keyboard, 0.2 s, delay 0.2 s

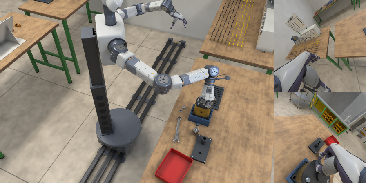R 413 1190 993, 1 100 0, -20 0 -98, 6, tips 15 32 124, 15 62 126, 6 43 74, -10 40 66, -21 39 60. L 298 1074 1718, 0 100 0, -99 0 -17, 96, tips 15 12 123, 21 -106 124, 4 -106 125, -13 -107 122, -28 -104 102. Base. Camera 1372, -2 73 69, 100 3 0

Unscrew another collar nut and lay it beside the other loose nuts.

R> q6 x6 thumb 1 8 -4 index 2 -11 -5 middle 0 0 -3 ring 0 0 -2 little 0 0 -3
